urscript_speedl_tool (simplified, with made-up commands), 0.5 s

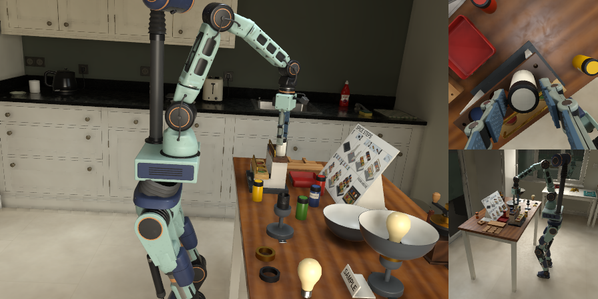R 260 401 1541, 0 100 -1, -41 0 -91, 49. Base. Camera 624, 2 29 96, 100 -6 0

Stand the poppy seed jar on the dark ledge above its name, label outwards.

speedl(in_tool([0.022, 0.015, -0.085, 0.00, 0.00, -0.10]), a=5)
rq_move(138)
set_base([0.000, 0.000, 0.000])
